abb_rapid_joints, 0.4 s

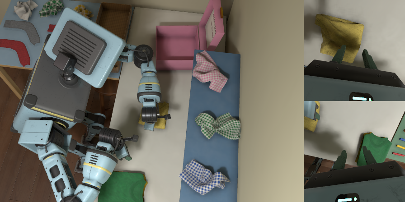R joints 136 60 -90 139 90 -90 49, 395 -227 970, 26 0 -97, 49 -86 13, 49. L joints 114 4 -92 86 82 -99 78, 480 -10 839, 2 21 -98, -6 -98 -21, 52. Torso joints 366. Base. Camera 578 -639 2399, -7 43 -90, 99 13 -1
T_ROB_R: MoveAbsJ [135.5,59.6,-90.1,139.2,90.4,-90.0,49.5], vmax, fine, tool0;
T_ROB_R: g_MoveTo 49.1;
T_ROB_L: MoveAbsJ [114.3,4.2,-92.2,85.9,81.9,-98.6,78.0], vmax, fine, tool0;
T_ROB_L: g_MoveTo 51.7;
Set_torso [365.9];
Set_base [0.0,0.0,0.0];

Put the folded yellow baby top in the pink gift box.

T_ROB_R: MoveAbsJ [135.3,59.5,-90.3,139.2,90.1,-89.8,49.5], vmax, fine, tool0;
T_ROB_L: MoveAbsJ [112.5,4.9,-93.9,85.9,80.4,-95.3,77.8], vmax, fine, tool0;
Set_torso [367.4];
Set_base [-0.1,0.0,0.0];
